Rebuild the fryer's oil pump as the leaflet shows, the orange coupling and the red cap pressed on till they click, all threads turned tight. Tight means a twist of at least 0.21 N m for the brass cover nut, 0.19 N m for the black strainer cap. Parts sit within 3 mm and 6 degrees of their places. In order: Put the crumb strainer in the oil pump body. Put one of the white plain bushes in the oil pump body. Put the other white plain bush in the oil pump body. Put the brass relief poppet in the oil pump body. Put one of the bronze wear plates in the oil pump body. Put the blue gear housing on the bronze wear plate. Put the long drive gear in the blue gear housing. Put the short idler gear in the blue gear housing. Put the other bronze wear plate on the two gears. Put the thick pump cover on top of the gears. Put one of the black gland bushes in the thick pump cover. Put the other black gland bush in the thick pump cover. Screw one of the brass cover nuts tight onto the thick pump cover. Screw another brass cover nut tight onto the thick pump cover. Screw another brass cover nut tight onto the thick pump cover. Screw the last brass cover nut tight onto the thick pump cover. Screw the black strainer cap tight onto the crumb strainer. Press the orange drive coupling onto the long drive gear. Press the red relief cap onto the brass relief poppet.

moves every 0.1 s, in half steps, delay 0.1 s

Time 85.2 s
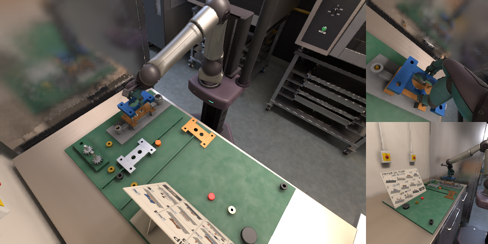C553 R448669408501600500424501565051t515514625i523580625m506580625r490541557l478541552e534581445

hold
hold
hold
R504498501493500502500
R507500500489500504500
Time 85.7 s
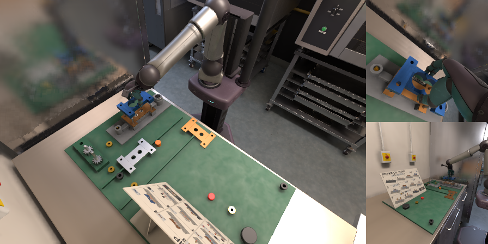C553 R448669408500600499424500565051t515514625i523580625m506580625r490542556l478542551e534581445

R506508502489500504500
R505518504
R500526503
R500530503
